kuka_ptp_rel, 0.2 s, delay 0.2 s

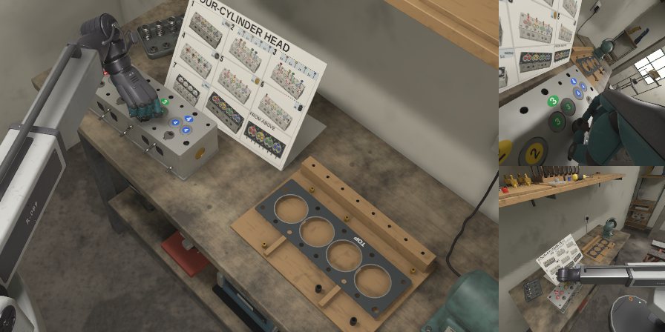R joints -49 87 218 -30 -110 109, 528 423 115, -15 -6 -99, 38 -92 0, 4, tips 18 30 104, 18 65 105, 7 32 72, -8 28 66, -17 31 57. Torso joints 708. Base. Camera 266 -555 1274, 29 51 -81, 87 -50 0

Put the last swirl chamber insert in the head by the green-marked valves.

PTP_REL {A1 0.02, A2 0.08, A3 0.1, A4 -0.02, A5 -0.05, A6 -0.06}
GRIP(0.7)
SET_middle({middle_x 0.0, middle_y 0.7, middle_z 1.9})
SET_ring({ring_x 0.2, ring_y 0.7, ring_z 2.2})
SET_little({little_x -0.4, little_y 0.0, little_z 1.8})
